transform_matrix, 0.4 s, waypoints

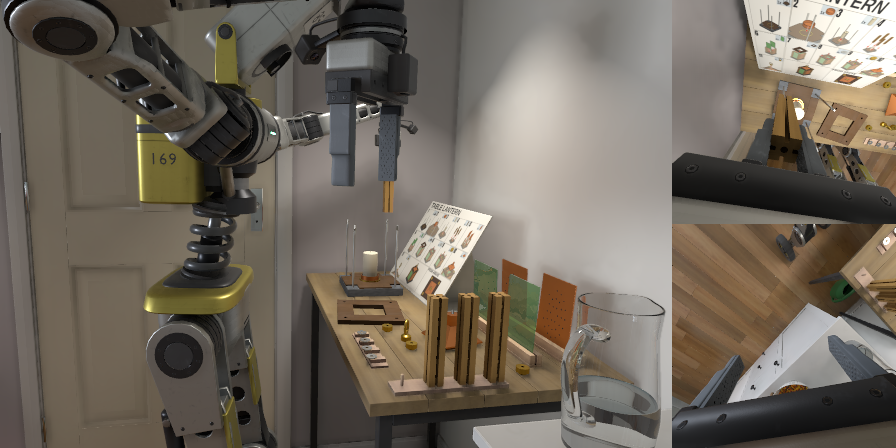R 268 -442 1183, 0 0 -100, 44 90 0, 110. L 409 597 1154, 1 0 -100, 13 -99 0, 28. Base. Camera 232 -939 1199, 1 99 -14, 100 0 2
right matrix: -0.896 0.443 0.001 0.268 0.443 0.896 0.000 -0.442 -0.001 0.001 -1.000 1.183; gripper: 0.110
left matrix: 0.991 0.131 0.009 0.409 0.131 -0.991 -0.002 0.597 0.009 0.004 -1.000 1.154; gripper: 0.028
base: 0.000 0.000 0.000

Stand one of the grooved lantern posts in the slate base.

left matrix: 0.991 0.132 0.010 0.407 0.132 -0.991 -0.002 0.598 0.009 0.003 -1.000 1.095; gripper: 0.015
